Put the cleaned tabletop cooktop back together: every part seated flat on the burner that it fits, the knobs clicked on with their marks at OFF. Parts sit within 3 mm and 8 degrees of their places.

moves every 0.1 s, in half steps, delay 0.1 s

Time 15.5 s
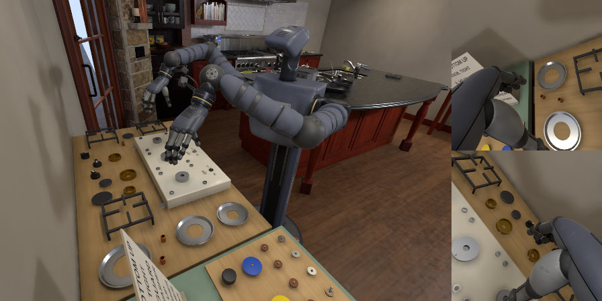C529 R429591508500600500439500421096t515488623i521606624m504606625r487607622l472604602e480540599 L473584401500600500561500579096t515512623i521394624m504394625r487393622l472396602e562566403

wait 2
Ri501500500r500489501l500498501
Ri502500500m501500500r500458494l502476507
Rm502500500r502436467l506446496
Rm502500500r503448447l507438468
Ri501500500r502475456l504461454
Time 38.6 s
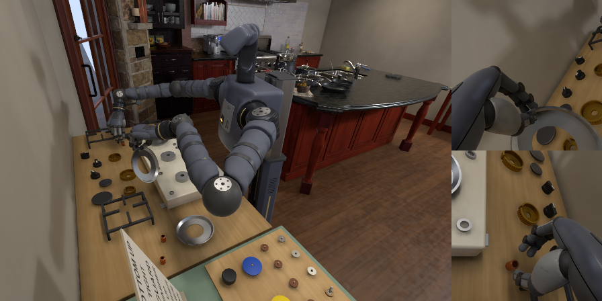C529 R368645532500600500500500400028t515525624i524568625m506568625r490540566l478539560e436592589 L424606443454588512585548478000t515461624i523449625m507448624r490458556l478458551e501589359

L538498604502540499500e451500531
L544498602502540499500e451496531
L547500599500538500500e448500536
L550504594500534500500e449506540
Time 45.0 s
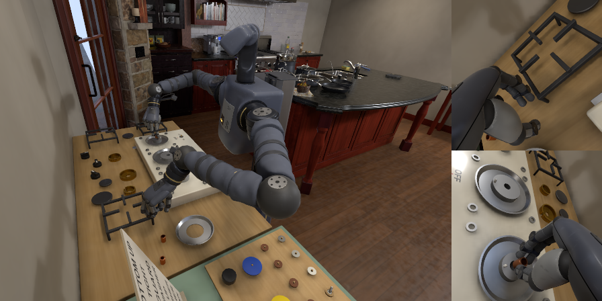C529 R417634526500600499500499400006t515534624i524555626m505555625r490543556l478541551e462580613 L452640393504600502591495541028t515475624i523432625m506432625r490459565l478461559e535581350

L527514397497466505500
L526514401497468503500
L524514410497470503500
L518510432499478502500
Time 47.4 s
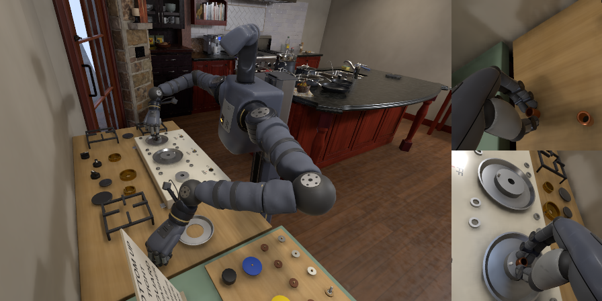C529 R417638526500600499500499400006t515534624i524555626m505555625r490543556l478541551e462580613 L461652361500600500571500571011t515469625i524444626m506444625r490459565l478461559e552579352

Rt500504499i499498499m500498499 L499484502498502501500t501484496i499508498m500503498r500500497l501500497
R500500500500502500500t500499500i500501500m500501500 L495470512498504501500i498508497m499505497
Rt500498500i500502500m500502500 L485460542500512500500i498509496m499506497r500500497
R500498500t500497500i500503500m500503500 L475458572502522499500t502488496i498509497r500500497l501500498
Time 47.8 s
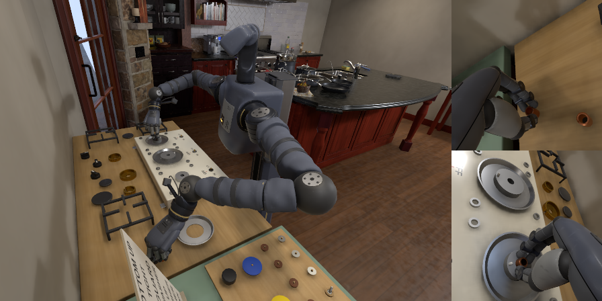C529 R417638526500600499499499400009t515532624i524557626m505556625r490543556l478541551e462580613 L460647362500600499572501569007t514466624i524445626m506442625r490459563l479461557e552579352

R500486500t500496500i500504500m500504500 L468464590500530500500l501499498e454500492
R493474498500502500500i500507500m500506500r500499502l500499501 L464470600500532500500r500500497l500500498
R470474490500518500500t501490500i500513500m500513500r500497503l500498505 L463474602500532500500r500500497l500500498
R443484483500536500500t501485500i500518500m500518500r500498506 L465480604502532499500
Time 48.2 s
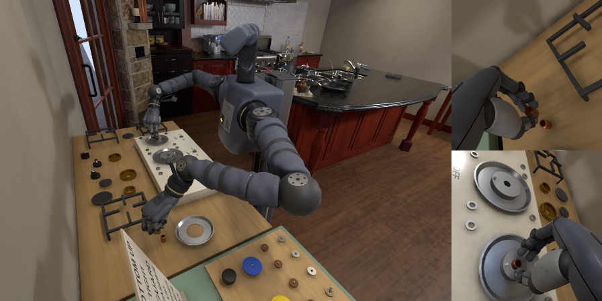C529 R416635526500600500497500400019t514528624i524562626m506562625r490542557l478541551e462580613 L453640382500600499585500552006t515465624i525446626m505443625r490459560l479460554e543579350

R423498476500550500500t500489500r500499504 L465484604500532500500t502488496r500499497l500499498
R416508474500556500500t500494500m501508500 L465486604500532500500
R415512472500556500500r500501504l501500502e454514469 L469488604500532500500t502487496m500506497l500499498e410506513
R415514472501556502500 L474490605502532499500r499499499l500499499e411502517
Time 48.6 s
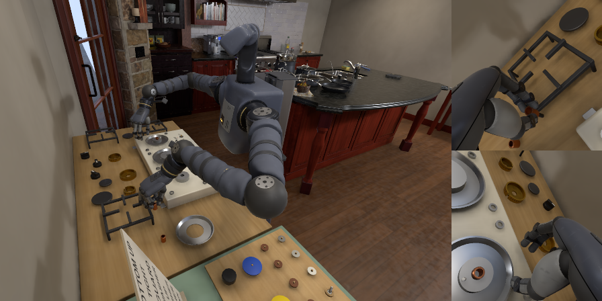C529 R400635521501600500462500408048t515516624i524578626m506578625r490540561l478539556e455583608 L446637404500600499595500531006t515465624i525446626m505443625r490459557l479459552e526582351

R413512473501558502500 L479492608502532499500i497509496m500507497l500499499e408506526
R413512473501558502500r500500502l500500502 L483492609500532500500t502486496r499499499e409508530
R413514473501558502500r500499501 L488494610500532500500r500499499e410508536
R413514473501558502500l500500502 L494494610502532499500t502485495e415508543
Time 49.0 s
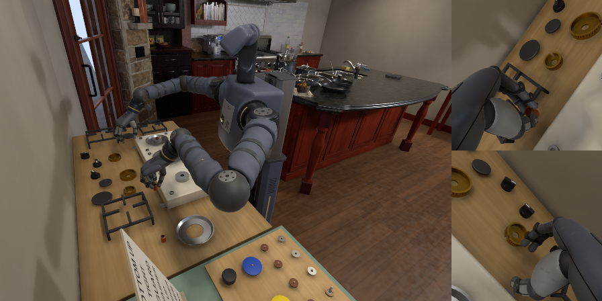C529 R382637514500600500428500431048t515515624i524579626m507578625r490541565l479539558e445586600 L441635427500600499600500507006t515465624i524447625m505443625r490458556l478458551e506583356

R414514475500558500500 L498492611502532499500e416506549
R413512473502558501500 L500492610501532502500e418506555
R413514473502558501500 L500492610501530502500e418502563
R413514473501558502500 L498492609502530499500t502484495i497510496m500508497e424502568
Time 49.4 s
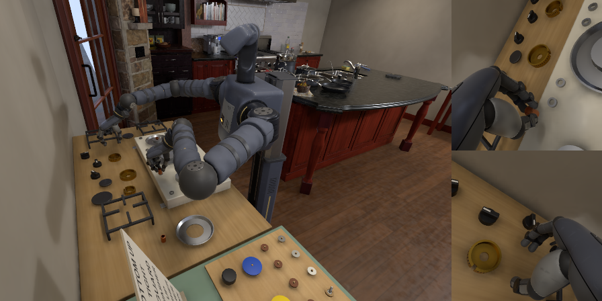C529 R363640509501600500406500467048t515515624i524579626m507578625r490540566l478539560e433590586 L440633451500600499599500484005t515465624i524446625m505443625r490457556l478458551e487584366

R414514475501558502500 L498494609502530499500e430500568
R415512472502556501500 L500494610500532500500
R415512472502556501500 L501498606500530500500t502483494
R422512474501552502500 L501502598502528499500
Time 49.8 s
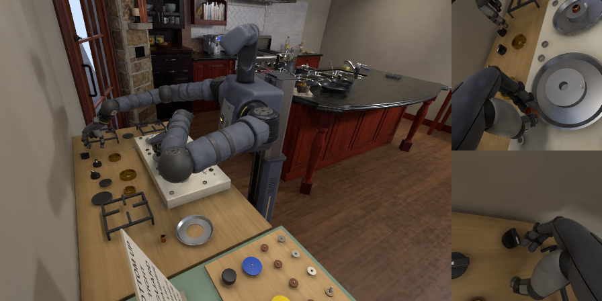C529 R343643502501600500401501513048t515515624i524579626m507578625r490540566l478539560e422594559 L440632477500600499592499460005t515465624i524446626m505443625r490457556l478458551e468584386

R443514481501540502500 L502508572502520499500
R466514489502526501500 L502512543501512502500
R484508496 L502510520501506502500
hold
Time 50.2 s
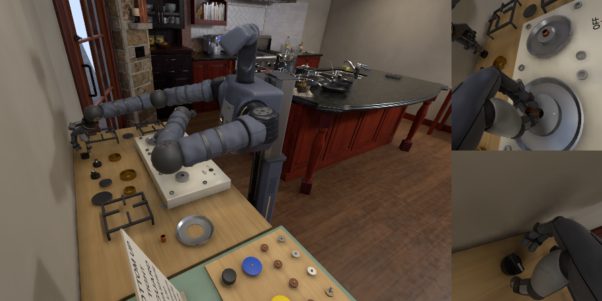C529 R334646499500600500406500533048t515515624i524579626m507578625r490540566l478539560e419594545 L440634488500600499587500450005t515465624i524446626m505443625r490457556l478458551e463586394

R501500502500500500500 L502500499
hold
hold
hold
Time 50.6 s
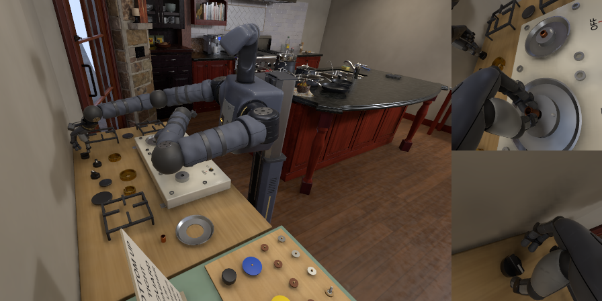C529 R334646499500600500406500534048t515515624i524579626m507578625r490540566l478539560e419594544 L440634488500600500587500450005t515465624i524446626m505443625r490457556l478458551e463587394

R499508498 L500508500
R499518498 L501516502
R501528498 L501520502e500506500
R502534499t500504500i500495500m500496500 L502518499
R502530499t500505500i500494500m500495500 L500510500
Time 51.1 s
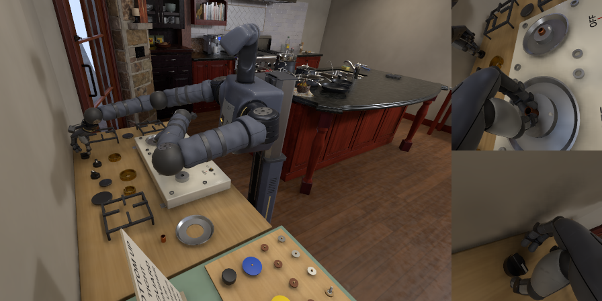C529 R334649499500600500406500533048t515515624i524579626m507578625r490540566l478539560e420595543 L440637488500600500587500450005t515465624i524446626m505443625r490457556l478458551e463588394

R500522500t500505500i500494500m500495500
Rt500504500i500494500m500495500
R500504500t500504500i500494500m500495500
Rt500504500i500494500m500495500
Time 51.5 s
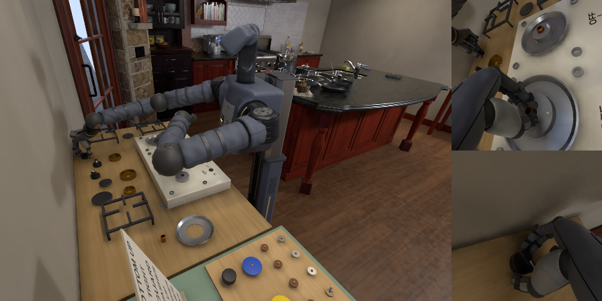C529 R334654499500600500406500533035t515521624i524571626m506571625r490540566l478539560e420597542 L440638488500600500587500450005t515465624i524446626m505443625r490457556l478458551e463588394

Rt500499500i500498500m500495500
Rt500504499i500497499m500498499
Rt501512497i499495498m500496498r500500498l501500498
Rt501520496i499492498m499494498r500500497
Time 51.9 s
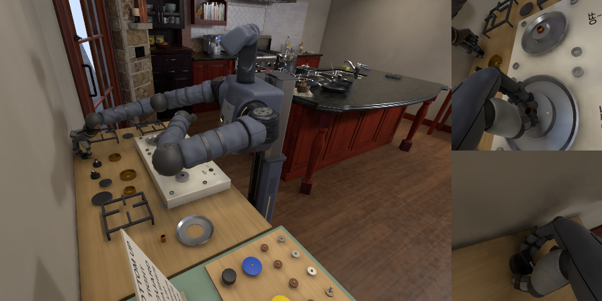C529 R334654499500600500406500533033t515520624i524568626m507569625r490540566l478539560e420597542 L440638488500600500587500450005t515465624i523446626m505443625r490457556l478458551e463589394

Ri499492498m499493498l501500497
R500498500i499491498m500492497r500500497l501500497 Lt501488496i498508497m500507497
R504486501500498500500t502516496r500500497 Lt500496499i499503499m500502499
R513470502500492500500i499490498m500491497l500500498 Lt500501500i500499500m500499500
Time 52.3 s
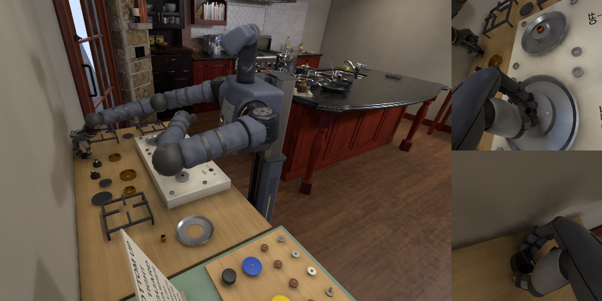C529 R334654499500600500406500533030t515523624i524568625m506569625r490540562l479539556e420597543 L440638488500600500587500450006t514465624i523446626m505443625r490457556l478458551e463588394

R540466509498474501500r500500497l500500498e507490581 L500502500500502500500t500502500i500498500m500498500
R567470516500456500500e521492619 L500500500t500503500i500496500m500497500
R588476523500444500500r500501497l500501498e529494625 L500486500500500500500t500504500i500495500m500496500
R591478522500440500500e537492616 L498474494t500504500i500492500m500496500r500501502l500501501
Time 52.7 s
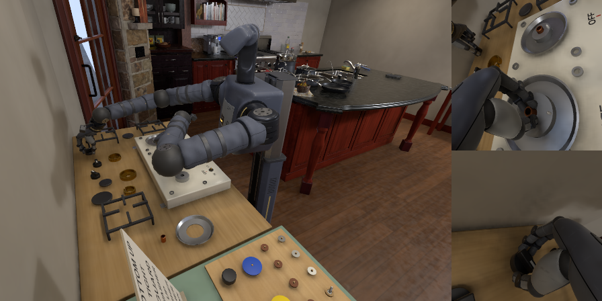C529 R342648501500600500401500516030t515523624i524567626m506569625r491540559l479539554e422596557 L440638488500600500586500449010t514467624i524444626m505440626r490457556l478458551e464588394

R593480519499440498500e543488606 L484468471499508498500t501504500i500492500m501495500r500502506l501503503
R592480517499440498500t502517496r499501498l500501498e543484592 L466468445496518495500t501502500m501497500r500502506l501502505
R592480517499440498500e547482586 L451476422496524493500r500502504l500501503
R593480519499440498500e550480579 L446486412496528493500r500500504l500500502
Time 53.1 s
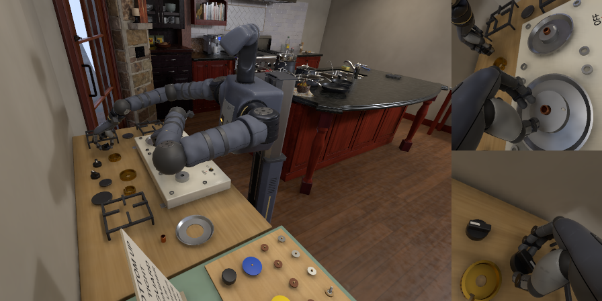C529 R361644505499600500404499474030t515523624i524567626m506568625r490541557l479540552e430593579 L436632482502600499583498444022t515472624i524435626m506435626r490459560l479461554e466583388

R593478519499440498500r500502499l500501499e549476571 L443490408494530493500r500500504l500500502
R591478520499440498500e549476563 L443488410495530495500
R591478520499442498500e550474559 L443490410495530495500r500500502
R591480520499442498500 L443492408492530494500l500500502
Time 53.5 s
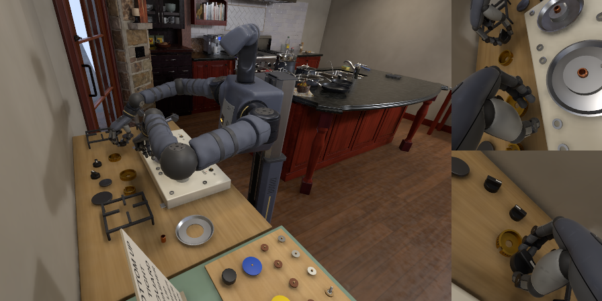C529 R381639510499600500424500435030t515523624i524567626m506568625r490543556l478542551e440589595 L425630463506600494569492428022t515472624i524434626m506435626r490460565l478461557e475578377

R591480520499440498500 L443492408492532494500
R591480520499440498500 L443490410493532496500
R591482520499440498500 L447492415493530496500l501500501
R591484520499440498500 L451492422491526496500
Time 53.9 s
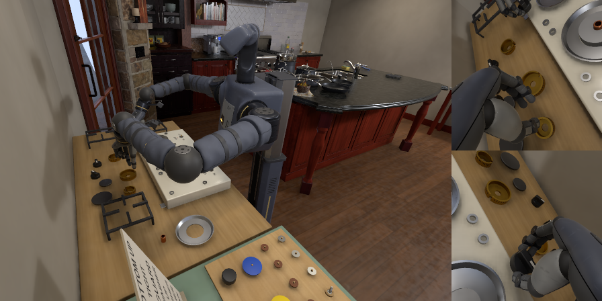C529 R402634515500600500462500407030t515523624i524567626m506568625r490543555l478542550e452583606 L412627441508599487549485414022t515472624i524434626m506435626r490460566l478461559e477578374

R591488520499440498500 L465494441493520498500
R591494520499440498500 L476496461496514499500
R591500520499440498500 L489498482
R591506520500440500500 L496500495498502501500
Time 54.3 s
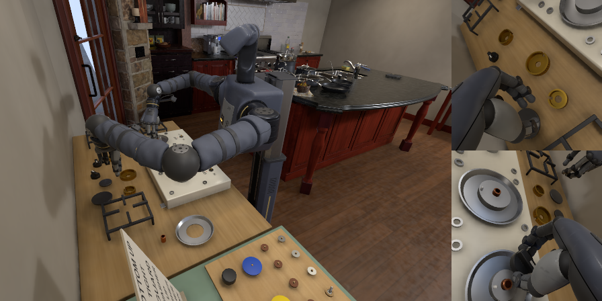C529 R419632519500600500499500400030t515523624i524567626m506568625r490543555l478542550e457581610 L405626430508598483538481409022t515472624i524434626m506435626r490460566l479461559e475578376

R590510518500442500500
R584510518499446498500
R564508513499458498500
R542506509499472498500
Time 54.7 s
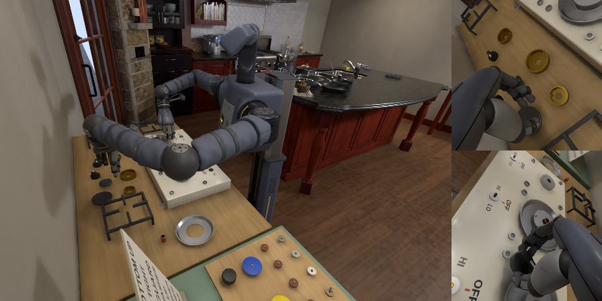C529 R440634523499600500543500410030t515523624i524567626m506568625r490543555l478542550e463579613 L405626429508598482537480409022t515472624i524434626m506435626r490460566l479461559e475578376

R520504505499486498500
hold
hold
hold
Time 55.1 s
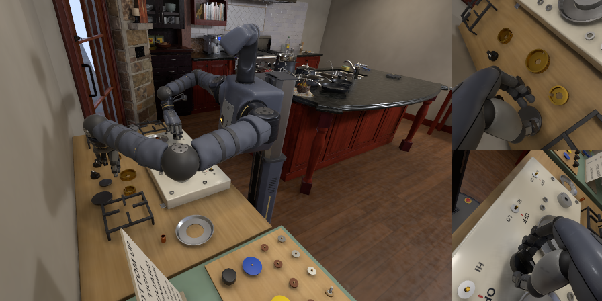C529 R443635524500600500551500414030t515523624i524567626m506568625r490543555l478542550e463579613 L405626429508598482537480409022t515472624i524434626m506435626r490460566l479461559e475578376

B499500501
R502500499 B495500509
B486500523
R504498499 L504498499 B475499541
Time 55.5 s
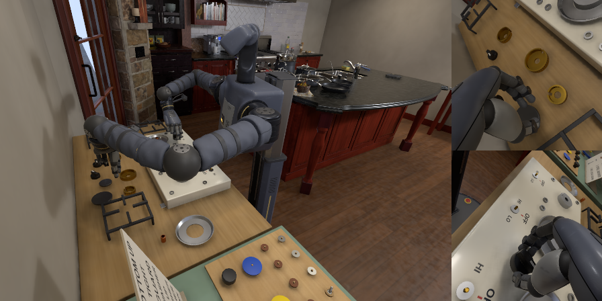C529 R444635522500600499554499416030t515523624i524567626m506568625r490543555l478542550e462579612 L408627427509598482539480410022t515472624i524434626m506435626r490460566l479461559e481578375

R506496498501498502500 L509496495 B466498555
B460498565
R503498497 B457497569
B456497570
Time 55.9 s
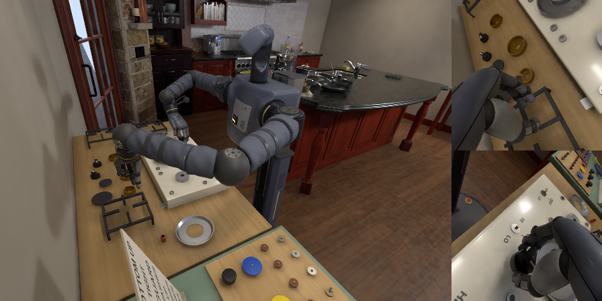C529 R456635512500600500569500427030t515523624i524567626m506568625r490543555l478542550e456579603 L438626411511598484555480419022t515472624i524434626m506435626r490460566l479461559e518578374

B459497566
R499500502 B464498556
B472499544
B481499529
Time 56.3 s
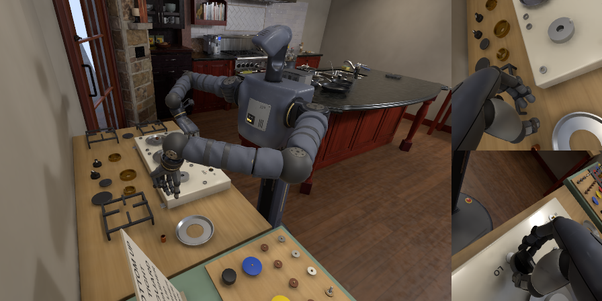C529 R468635504499600500580500440030t515523624i524567626m506568625r490543555l478542550e452579594 L468626402514598486568480430022t515472624i524434626m506435626r490460566l479461559e553578379

R496502501 L494502502 B491500514
R496502501 L492502500
hold
hold
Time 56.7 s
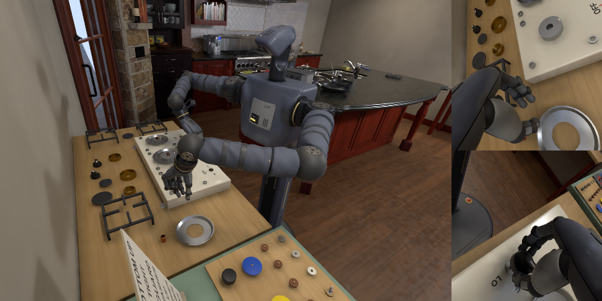C529 R469635504500600500582500442030t515523624i524567626m506568625r490543555l478542550e452579593 L471626401514598486570480431022t515472624i524434626m506435626r490460566l479461559e557578380

hold
hold
R501504502 L500510500
R499510504 L498526501
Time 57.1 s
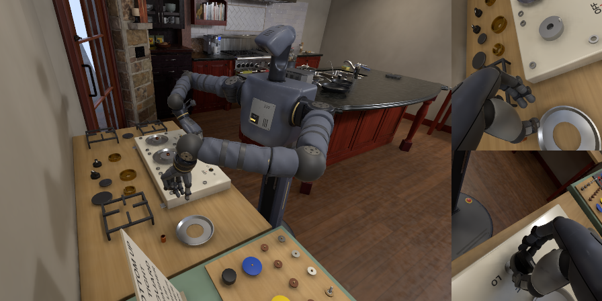C529 R470635504500600500582500442030t515523624i524567626m506568625r490543555l478542550e452579593 L471627401514598486570480431022t515472624i524434626m506435626r490460566l479461559e557578380

R499514504 L499548502
R501514504 L501564502
L501574502
L499572502
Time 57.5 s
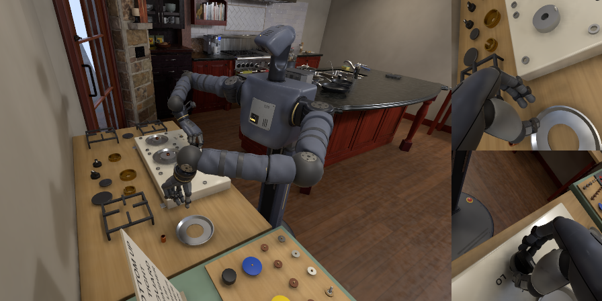C529 R470638505500600500582500442030t515523624i524567626m506568625r490543555l478542550e452579594 L471639401515598486570480431022t515472624i524434626m506435626r490460566l479461559e557585381

L499554502
R500500500 L501532502e501512502
L501514502
hold
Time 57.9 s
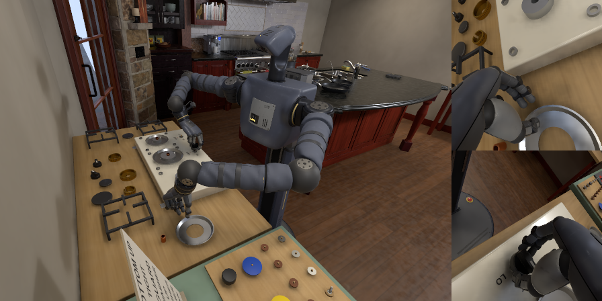C529 R470638504500600500582500442030t515523624i524567626m506568625r490543555l478542550e452579593 L471648402514598486570480431022t515472624i524434626m506435626r490460566l479461559e557589382

L500500500500502500500
L500500500
hold
R500500500500502500500t502521494i498488496m500491497l500500501
R500506500t503532489i497483494m500486495r500500501
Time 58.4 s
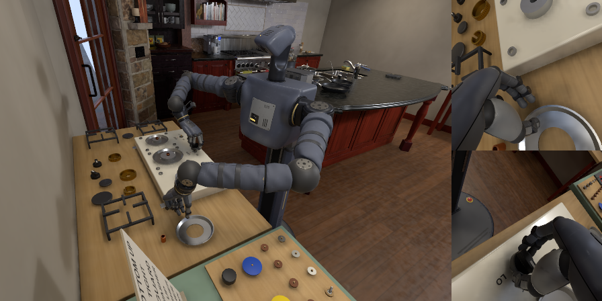C529 R470638504500600500582500442030t515523624i524567626m506568625r490543555l478542550e452579594 L471648402514598486569480431022t515472624i524434626m506435626r490460566l479461559e557589382

R499514502t504536487i497481494m499484494
R498520501t504537486i497480493m499483493
R500524500
R500524500r500500499
